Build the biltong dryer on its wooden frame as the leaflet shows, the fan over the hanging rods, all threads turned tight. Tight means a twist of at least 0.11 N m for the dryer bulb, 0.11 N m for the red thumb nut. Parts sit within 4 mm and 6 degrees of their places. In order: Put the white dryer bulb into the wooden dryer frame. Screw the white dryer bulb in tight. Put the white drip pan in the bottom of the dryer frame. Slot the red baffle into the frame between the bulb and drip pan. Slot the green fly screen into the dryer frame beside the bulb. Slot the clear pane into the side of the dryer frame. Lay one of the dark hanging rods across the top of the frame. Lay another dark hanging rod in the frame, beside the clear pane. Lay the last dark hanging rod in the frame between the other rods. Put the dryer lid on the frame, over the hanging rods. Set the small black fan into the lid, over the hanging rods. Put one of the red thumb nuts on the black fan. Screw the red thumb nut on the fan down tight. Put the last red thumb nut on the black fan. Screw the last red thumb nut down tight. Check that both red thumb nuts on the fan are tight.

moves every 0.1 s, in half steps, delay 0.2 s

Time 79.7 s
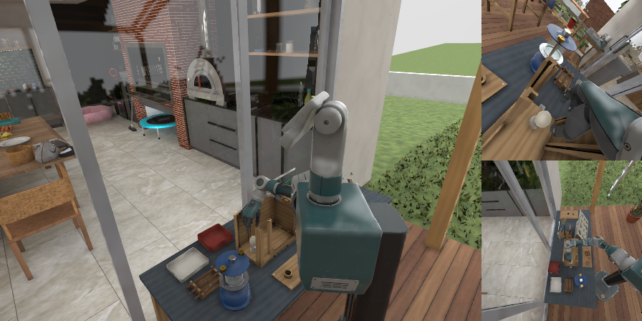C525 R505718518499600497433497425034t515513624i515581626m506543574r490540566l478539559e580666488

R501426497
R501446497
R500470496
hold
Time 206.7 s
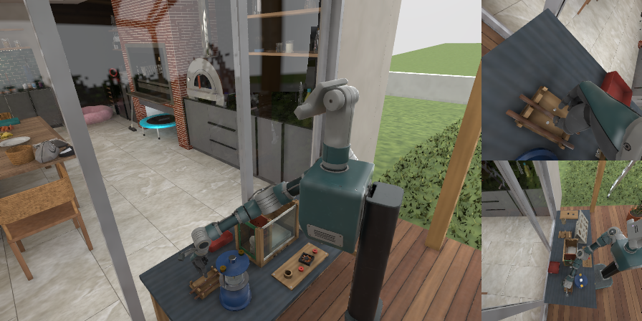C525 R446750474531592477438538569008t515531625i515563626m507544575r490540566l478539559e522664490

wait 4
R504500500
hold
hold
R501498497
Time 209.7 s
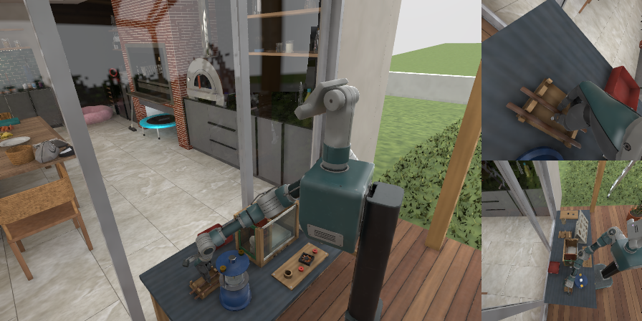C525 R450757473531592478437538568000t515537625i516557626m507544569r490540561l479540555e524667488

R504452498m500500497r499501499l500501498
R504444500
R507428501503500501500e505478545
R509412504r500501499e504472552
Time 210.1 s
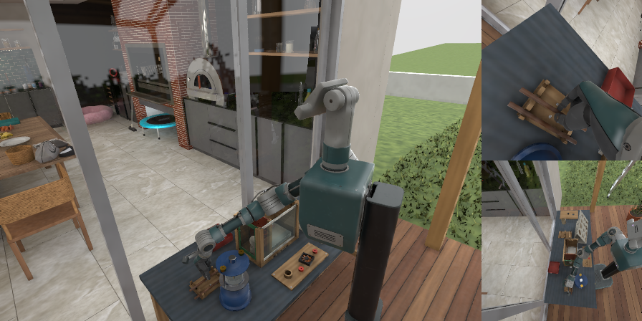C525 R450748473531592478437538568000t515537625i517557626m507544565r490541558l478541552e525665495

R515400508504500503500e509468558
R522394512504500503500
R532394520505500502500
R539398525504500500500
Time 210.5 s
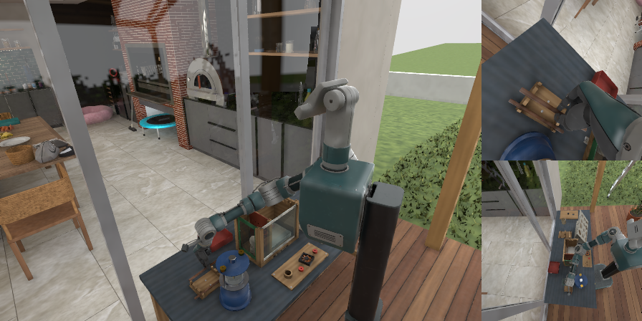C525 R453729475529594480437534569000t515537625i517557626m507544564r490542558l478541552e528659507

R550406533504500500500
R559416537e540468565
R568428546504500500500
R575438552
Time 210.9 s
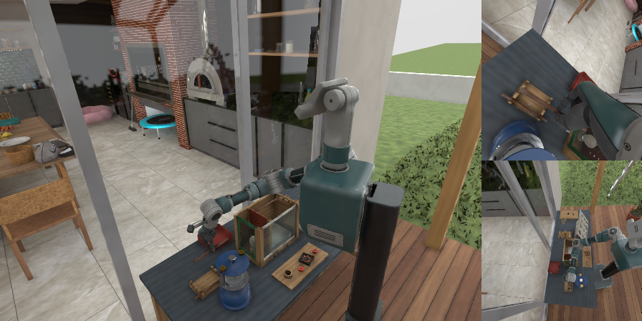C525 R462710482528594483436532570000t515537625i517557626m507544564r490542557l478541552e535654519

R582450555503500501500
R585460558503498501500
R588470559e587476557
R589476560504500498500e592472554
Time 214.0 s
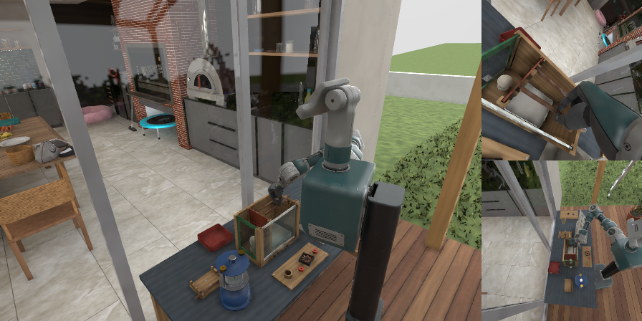C525 R537702537520598498435514575000t516537625i517557626m507544564r490543558l478541552e620624541

R497512495
R495508491498500501500
R496508493
R501510497497500504500
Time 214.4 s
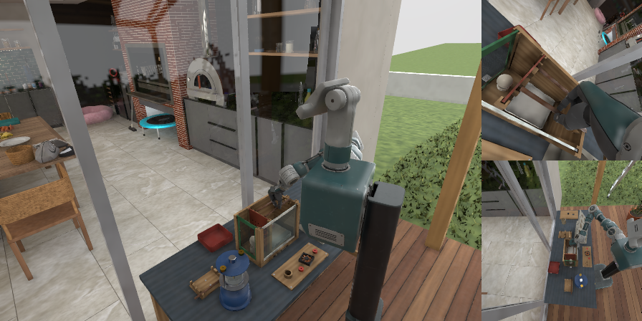C525 R537705536520598498436514575000t516537625i517557626m507544564r490543558l478541552e619626542

R502512499496500506500
R502512499496500504500
R501512497496500504500
R501510497
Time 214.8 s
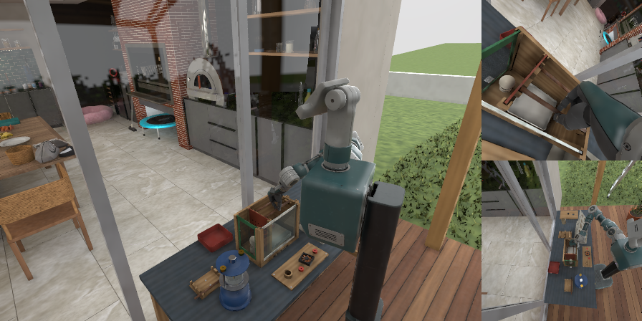C525 R536707536517598496435515575000t516537625i517557626m507544564r490543558l478541552e619625541

R502506499499500503500
hold
R501500497
hold
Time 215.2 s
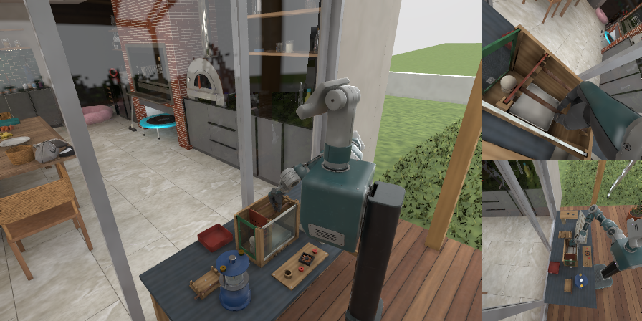C525 R536709536515599494435515574000t516537625i517556626m507544564r490543558l478541552e620625541

hold
Rt501505499i500495499
Rt500501500i500501500
Rt500499500
Rt500498500i500502500
Rt500498500i500502500
Rt500497500i500503500
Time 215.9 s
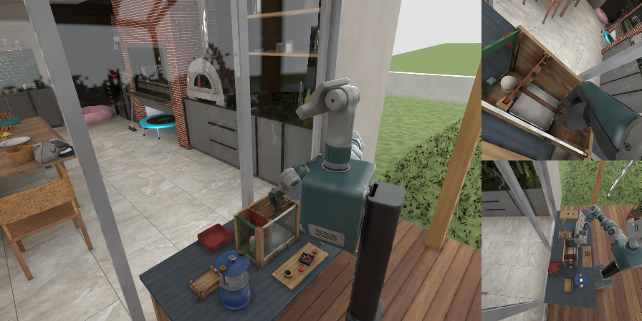C525 R536709536515599494435515574002t515534626i516559626m507544564r490543558l478541552e620625541

Rt500495499i499505499m500499503r500498503l500499502
Rt500497499i499504499m500499505l500499504
Ri499502499m500500504r500499503l500499503
Rm500500502r500500502
Rt500501500m500500502r500500502l500500502
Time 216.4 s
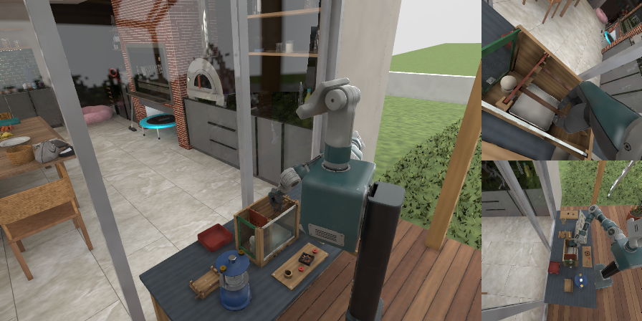C525 R536709536515599494435515574007t515531625i516563625m507543568r490541560l478540555e620625541

Rr500500502
Rm500500502r500500502
Rm500500502r500500502l501500502
Rm499500502r500500502
R499488498m499500502r500500502
R497468499m500500502l500500501
R492454497l500499501
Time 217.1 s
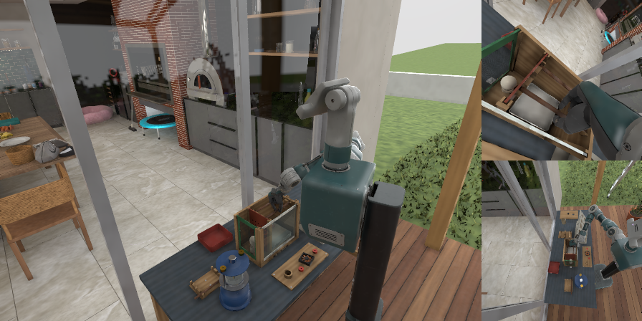C525 R536709536515599494435515574007t515531625i515563625m506543572r490541565l479540559e620625541

R485454492m500501502
R470464481498498496500
R451472469497498495500e450524516
R431478456495498491500e421540522
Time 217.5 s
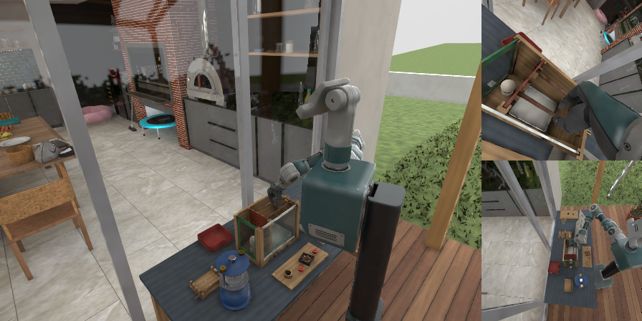C525 R534701536515599494435515575007t515531625i515563625m506543574r490541565l478539560e619624542

R415480447495498491500e399548522
R408484437493498490500
R408488432494498492500
R411494431495500491500
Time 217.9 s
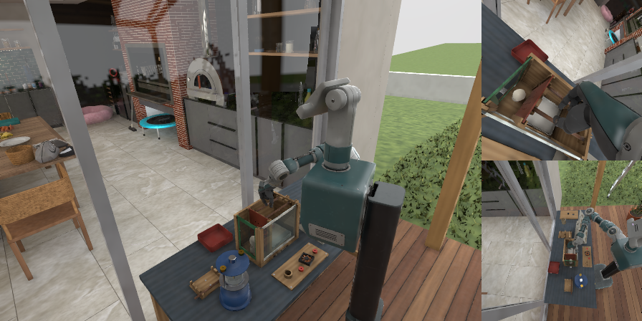C525 R520697527521597491435521573007t515531625i515563625m506544574r490541565l478539560e599634546

R415502429495500491500
R414510427496498493500
R415514424496498493500e386530470
R415518424496498493500e389524462
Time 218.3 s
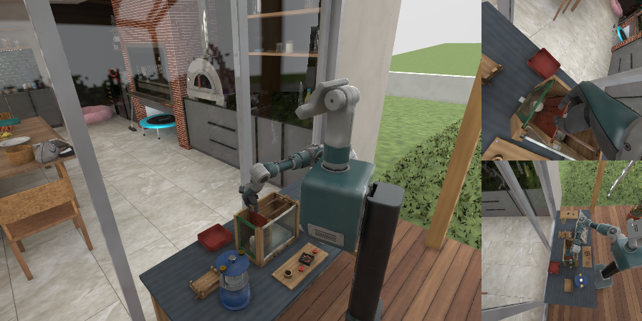C525 R501696513527595487436528571007t515531625i515563625m506544574r490541565l478539560e574643543

R417520425495500494500e394522455
R419524424496500496500
R421524423497498495500
R422530425497498495500
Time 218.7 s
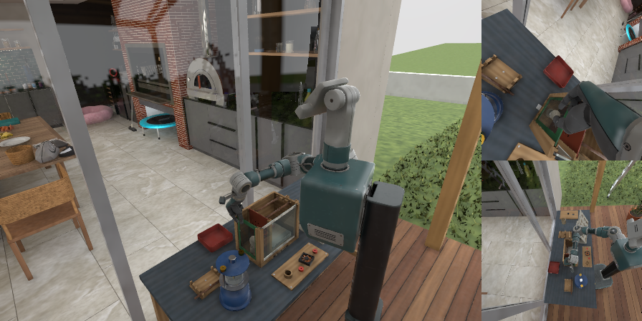C525 R482701496533593484437534570007t515531625i515563625m506544574r490541565l478539560e551648534

R423540427497498495500
R426552430496500496500
R433562433496500496500e435518425
R440572443496500496500e444516425
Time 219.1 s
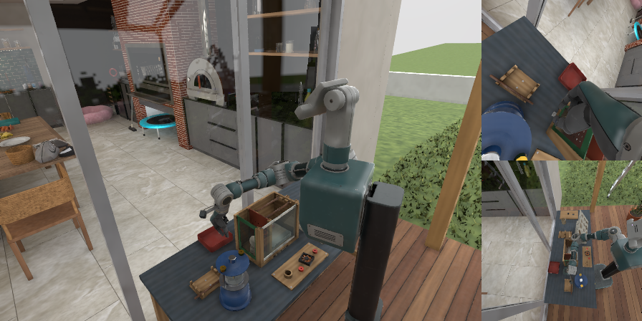C525 R466708481538591482438539568007t515531625i515563625m506544574r490541565l478539560e534653520

R449584452497498495500e452520423
R458596461497498495500e463526422
R468604467498498496500
R477602476499500498500
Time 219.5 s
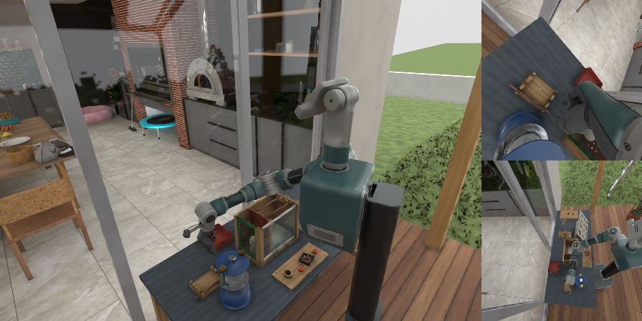C525 R456725471542588480439544566007t515531625i515563625m506544574r490541565l478539560e524657504

R486598485497500499500
R492586493497500499500
R496570497
R501546497500500500500
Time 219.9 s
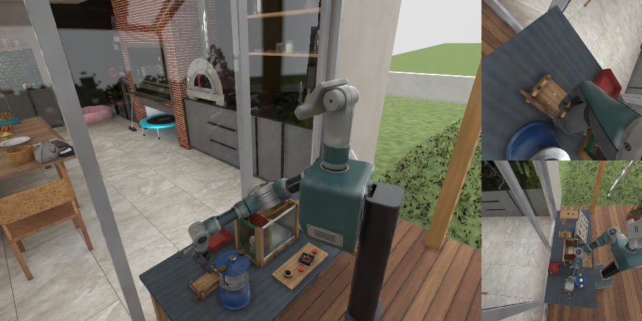C525 R452742467544587479440546565007t515531625i515563625m506544574r490541565l478539560e520662489

R502520499
R502504499
hold
hold
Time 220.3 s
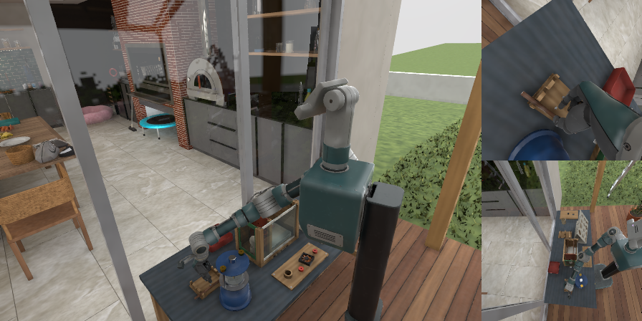C525 R452750467545587478440547565007t515531625i515563625m506544574r490541565l478539560e519663484

hold
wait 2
R503500501
hold
hold
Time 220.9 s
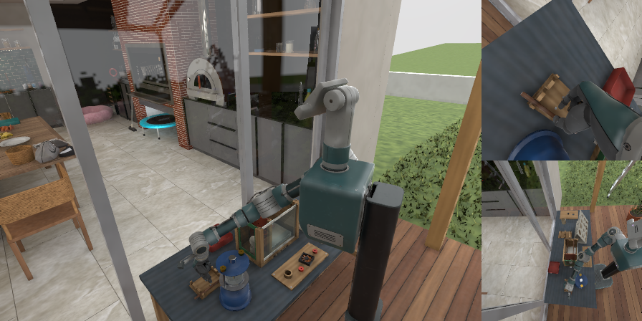C525 R452751467545587479440547565007t515531625i515563625m506544574r490541565l478539560e520663484

hold
R512510494
R522522491503500501500
R527530491
R521526492
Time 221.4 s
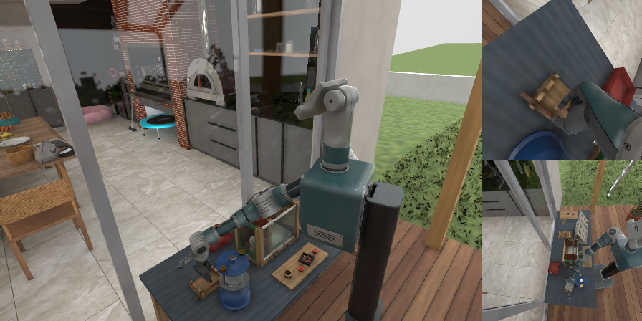C525 R453752467545587479440547565007t515531625i515563625m506544574r490541565l478539560e521665485

R511516495
R503506496
R501500497
Rt500504500i500499501
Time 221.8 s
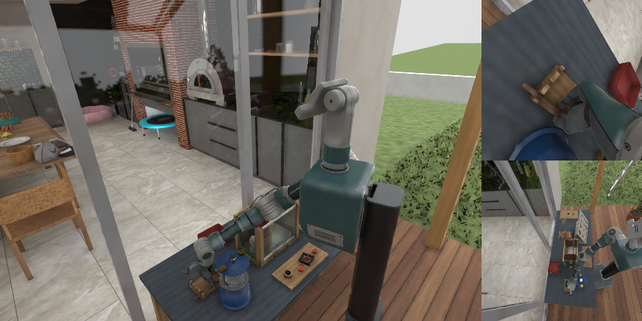C525 R456757466544587480440546566007t515531625i516562625m506544574r490541565l478539560e522667484

Rt499506500i500497501
Ri500496501
Rt500506500i501494500
Rt500505500i500499500
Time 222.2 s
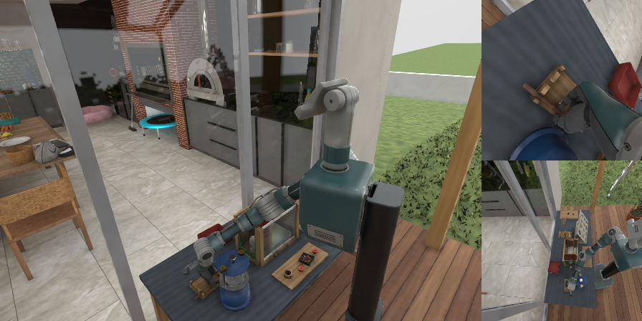C525 R456757466544587480440546566002t515535625i516560626m506544575r490541565l478539560e522667484

Rt501502499i501496499
Rt500506497i501491497m500500498r500500499l501500499
Rt501507497i502489497m500500497r500500497l501500497
Rm500500497
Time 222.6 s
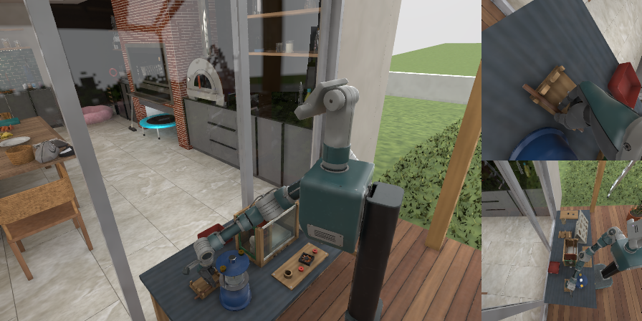C525 R456757466544587480440546566000t515538625i516559626m506544574r490541565l479539559e522667484

Rm500500497r500500497l501500497
Rm500500497r500500497l501500497
Rm500500497
Rm500500497r500500497l500501498
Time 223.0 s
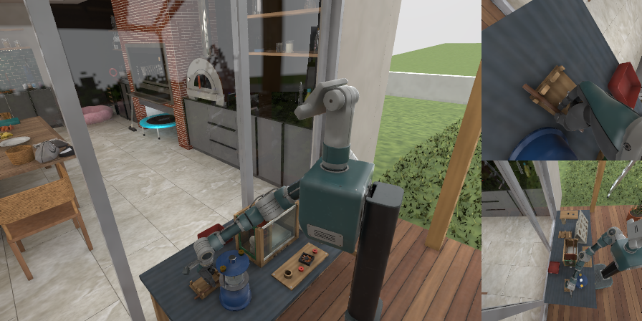C525 R456757466544587480440546566000t515538624i516558626m506544571r490541562l479539556e522667484

R503496496
R503482496m500500497r500501498l500501499
R503466496e499488525
R502452499
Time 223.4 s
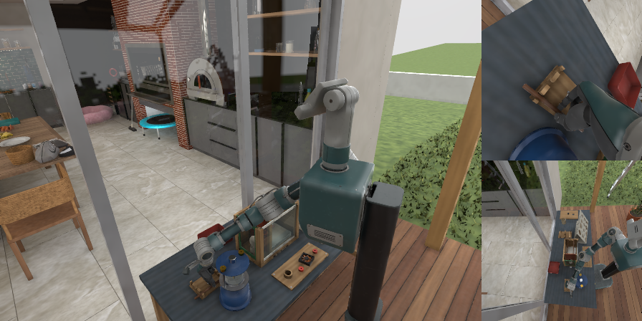C525 R456756466544587480440546566000t515538624i516558626m506544567r490541559l479540553e523667485

R501442502i501491497m500500498r499501499l500501499
R502428499
R501410497
R503398501503500501500
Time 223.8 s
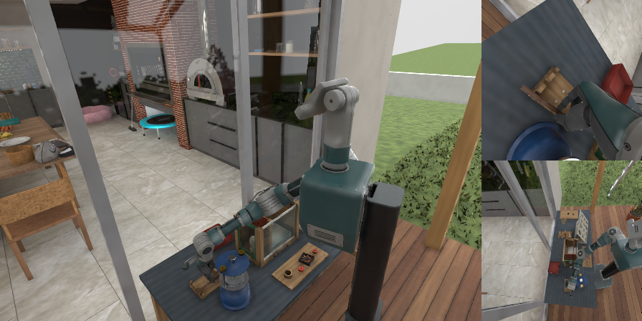C525 R456746466544587480440546566000t515537624i516557626m506544565r490542558l479541553e523664493

R505392509e498462548
R507394523505500502500e500458554
R511398539507500505500e507458557
R515408557510498506500e517462561
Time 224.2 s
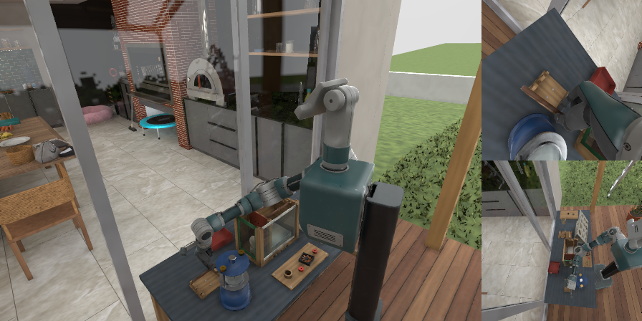C525 R457726467543588481439544566000t515537624i516557626m506544564r490542558l478541552e523657503

R518418571511498508500e525464563
R521432581513500507500e532466564
R524442587513500509500e539468563
R532452589513500509500e549470565
